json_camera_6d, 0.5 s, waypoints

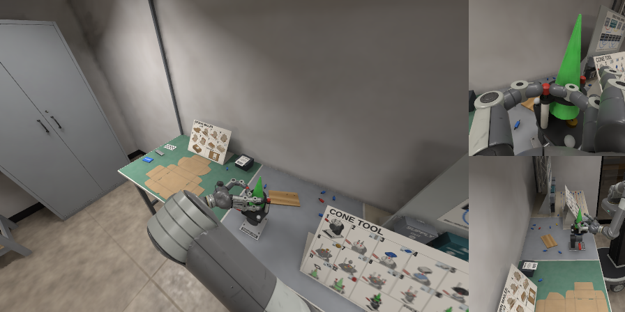R 67 157 757, 92 -24 31, 40 57 -72, 9, tips 0 -19 158, 30 99 175, 0 14 160, -30 99 175. Base. Camera 904, 0 -79 -62
{"arm": {"position": [0.067, 0.157, 0.757], "rotation": [0.001, -0.786, -0.619, 0.397, 0.568, -0.721], "gripper": 0.009, "thumb": [0.000, -0.019, 0.158], "index": [0.030, 0.099, 0.175], "middle": [0.000, 0.014, 0.160], "ring": [-0.030, 0.099, 0.175]}, "base": [0.000, 0.000, 0.000]}

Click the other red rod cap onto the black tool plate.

{"arm": {"position": [0.066, 0.160, 0.760], "rotation": [0.002, -0.786, -0.619, 0.397, 0.569, -0.720], "gripper": 0.000, "thumb": [0.000, -0.014, 0.155], "index": [0.030, 0.100, 0.175], "middle": [0.000, 0.005, 0.156], "ring": [-0.030, 0.099, 0.175]}, "base": [0.000, 0.000, 0.000]}
